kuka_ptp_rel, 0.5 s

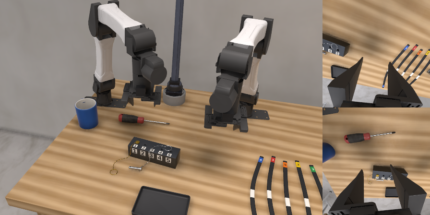R joints 42 12 85 83 91 37, 260 -87 146, 1 -1 -100, -8 100 -1, 72. L joints 20 21 74 86 90 18, 354 178 149, -1 0 -100, 3 100 0, 68. Camera 1084 75 700, -82 -10 -56, -13 99 1

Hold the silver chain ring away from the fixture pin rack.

R: PTP_REL {A1 0.99, A2 16.26, A3 -17.52, A4 -1.99, A5 0.49, A6 -12.32}
R: GRIP(48.8)
L: PTP_REL {A1 -4.39, A2 -3.92, A3 6.00, A4 -6.90, A5 -4.33, A6 -17.63}
L: GRIP(32.0)
